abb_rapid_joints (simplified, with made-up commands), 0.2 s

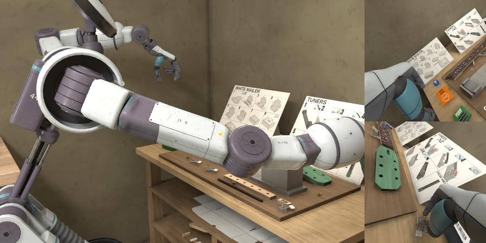R joints 91 28 -35 40 75 -67 -65, 998 -352 44, 16 -3 -99, 57 82 7, 5, tips 21 40 153, 24 77 155, 9 54 93. L joints 63 109 -26 121 93 -57 26, 561 515 353, 0 0 -100, -100 0 0, 42, tips 21 -15 153, 21 -100 155, 9 -54 93. Torso joints 422. Base. Camera -19 -1274 566, 33 92 -23, 94 -35 -4
T_ROB_R: MoveAbsJ [90.9,27.8,-34.8,40.4,75.1,-66.6,-64.8], v10, fine, tool0;
T_ROB_R: g_MoveTo 5.0;
T_ROB_R: Set_thumb [21.3,40.0,153.2];
T_ROB_R: Set_index [23.6,76.6,154.7];
T_ROB_R: Set_middle [8.6,54.3,93.1];
T_ROB_L: MoveAbsJ [63.3,108.8,-25.6,121.3,93.0,-56.6,26.3], v10, fine, tool0;
T_ROB_L: g_MoveTo 41.5;
T_ROB_L: Set_thumb [21.4,-15.4,153.1];
T_ROB_L: Set_index [21.2,-100.3,154.5];
T_ROB_L: Set_middle [8.5,-54.3,93.1];
Set_torso [421.8];
Set_base [0.0,0.0,0.0];

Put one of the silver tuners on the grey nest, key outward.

T_ROB_R: MoveAbsJ [91.0,27.7,-34.8,40.2,75.1,-66.5,-65.0], v10, fine, tool0;
T_ROB_R: g_MoveTo 5.2;
T_ROB_R: Set_thumb [21.2,39.3,153.1];
T_ROB_R: Set_index [23.8,76.2,154.9];
T_ROB_R: Set_middle [8.6,54.3,92.4];
T_ROB_L: g_MoveTo 41.9;
T_ROB_L: Set_thumb [21.5,-15.1,153.5];
T_ROB_L: Set_index [21.4,-100.5,154.6];
T_ROB_L: Set_middle [8.5,-54.7,93.1];
Set_base [0.0,0.1,0.0];
